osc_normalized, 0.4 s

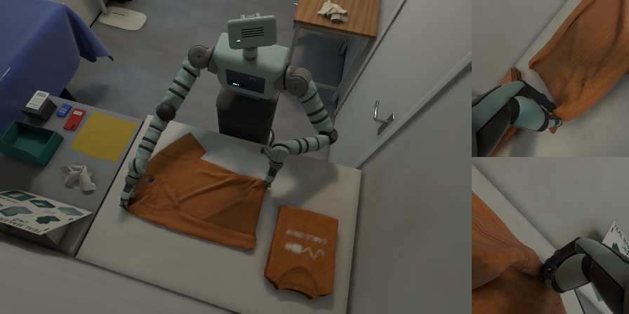R 778 -375 15, 48 -5 -88, 87 -9 48, 0, tips 13 34 103, 18 46 105, 3 46 105. L 470 234 47, 0 0 -100, -100 -2 0, 0, tips 12 -33 105, 17 -46 106, 2 -41 106. Base. Camera 950 214 1315, -40 -12 -91, -31 95 1

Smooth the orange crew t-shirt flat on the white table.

[0.000, 0.000, 0.000, 0.000, 0.000, 0.000, 0.95, 0.000, 0.000, 0.000, 0.000, 0.000, 0.000, 0.000, 0.000, 0.000, -0.049, 0.062, 0.086, -0.002, -0.002, 0.035, 1.00, 0.000, 0.000, 0.000, 0.000, 0.000, 0.000, 0.000, 0.000, 0.000, 0.000, 0.000, 0.000]
